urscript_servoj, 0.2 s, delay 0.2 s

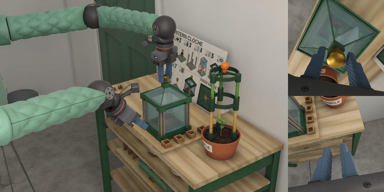R joints 39 105 -43 133 -105 41 32, 600 -516 235, 66 14 -74, 21 -98 0, 16. L joints 91 3 -82 77 -91 98 -164, 790 -241 250, 0 0 -100, 85 52 0, 37. Torso joints 629. Base. Camera 252 -1645 970, 27 84 -47, 95 -32 -4
servoj([0.6731, 1.8295, -0.7557, 2.3174, -1.8397, 0.7134, 0.5505]) # right
rq_move(218) # right
servoj([1.5954, 0.0477, -1.4346, 1.3443, -1.5819, 1.7067, -2.8646]) # left
rq_move(168) # left
set_torso([0.629])
set_base([0.000, 0.000, 0.0000])

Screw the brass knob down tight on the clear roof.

servoj([0.6697, 1.8271, -0.7635, 2.3176, -1.8529, 0.7071, 0.5569]) # right
servoj([1.5819, 0.0483, -1.4261, 1.3470, -1.5972, 1.7090, -2.0746]) # left
set_torso([0.634])
set_base([0.000, 0.000, 0.0003])
